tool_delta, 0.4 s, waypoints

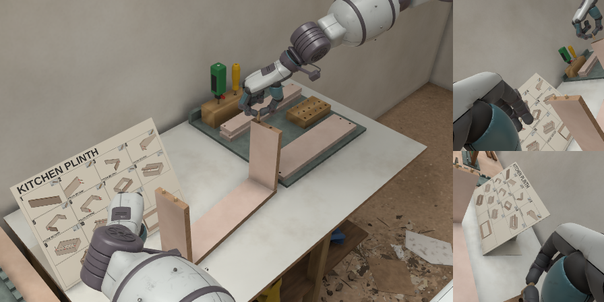R 90 809 1147, -7 100 3, -100 -7 -7, 0, tips 24 45 132, 27 68 135, 9 55 79. L -188 778 682, -6 92 39, 15 39 -91, 50, tips 21 -23 153, 30 -94 154, 6 -93 155. Base. Camera 1078, 0 63 77, 100 0 0

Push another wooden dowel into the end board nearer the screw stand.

R495493512500500500500t501506498i501496498m500500500 L500500500500500500501t500500500i500500500 B500500500
